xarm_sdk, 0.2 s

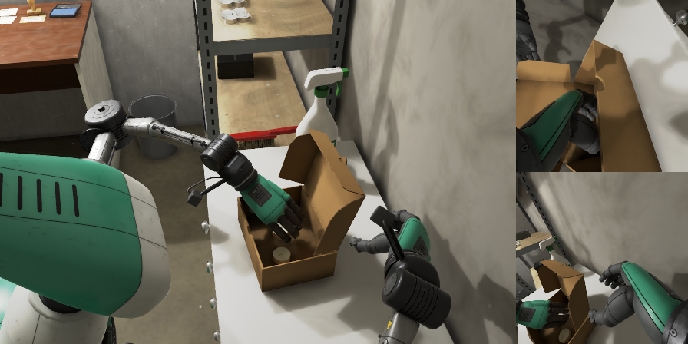R 641 47 200, -30 72 -62, 89 44 8, 58, tips 15 10 124, 21 83 125, 4 84 126, -12 84 122, -28 86 109. L 524 236 22, 43 18 -89, -45 89 -4, 43, tips 15 -18 124, 21 -76 126, 4 -75 125, -12 -73 122, -28 -76 110. Camera 371 -446 795, 11 74 -66, 99 -15 0
right.set_servo_cartesian([640.8, 47.3, 200.5, 172.3, -51.2, 122.5])
right.set_gripper_position(515)
right.move_thumb(15.1, 10.3, 124.3)
right.move_index(21.3, 83.3, 125.3)
right.move_middle(4.0, 83.7, 125.7)
right.move_ring(-12.5, 83.7, 121.8)
right.move_little(-27.7, 86.1, 109.4)
left.set_servo_cartesian([524.0, 236.0, 21.7, -177.4, 27.6, -151.9])
left.set_gripper_position(381)
left.move_thumb(14.8, -17.6, 124.4)
left.move_index(21.0, -76.3, 125.8)
left.move_middle(3.7, -74.8, 125.4)
left.move_ring(-12.4, -73.4, 121.7)
left.move_little(-27.9, -75.9, 109.6)

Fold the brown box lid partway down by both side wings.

right.set_servo_cartesian([641.0, 47.2, 200.4, 172.3, -51.2, 122.5])
right.set_gripper_position(516)
right.move_thumb(15.2, 10.2, 124.3)
right.move_index(21.2, 83.5, 125.3)
right.move_middle(4.0, 83.8, 125.7)
right.move_ring(-12.4, 83.4, 121.8)
right.move_little(-28.0, 86.0, 109.4)
left.set_gripper_position(396)
left.move_thumb(14.9, -16.8, 124.4)
left.move_index(21.0, -76.8, 125.7)
left.move_middle(3.7, -76.4, 125.8)
left.move_ring(-12.4, -76.7, 121.7)
left.move_little(-27.8, -79.2, 109.5)
